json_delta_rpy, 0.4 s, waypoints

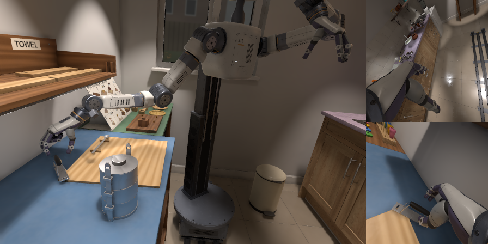R 41 -865 97, 10 -20 -98, 6 -98 20, 53, tips 15 13 124, 24 81 125, 6 81 126, -10 40 66, -21 39 60. L 519 -47 517, 0 0 -100, -100 0 0, 96, tips 15 12 123, 21 -106 124, 4 -106 125, -13 -107 122, -28 -104 102. Base. Camera 852 -880 495, -76 55 -34, 56 82 8

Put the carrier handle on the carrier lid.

{"right": {"position": {"x": 3.2, "y": -5.3, "z": -23.3}, "rotation": {"roll": -0.3, "pitch": 0.6, "yaw": 0.5}, "grip": 0.43, "thumb": {"thumb_x": 0.0, "thumb_y": 5.0, "thumb_z": 1.0}, "index": {"index_x": 0.0, "index_y": -5.9, "index_z": 0.2}, "middle": {"middle_x": 0.0, "middle_y": -6.0, "middle_z": 0.0}, "ring": {"ring_x": 0.0, "ring_y": -0.1, "ring_z": 0.0}, "little": {"little_x": 0.2, "little_y": 0.0, "little_z": 0.0}}, "left": {"position": {"x": -0.1, "y": 0.0, "z": 0.1}}, "base": {"forward": 0.0, "left": 0.1, "turn_left": 0.0}}
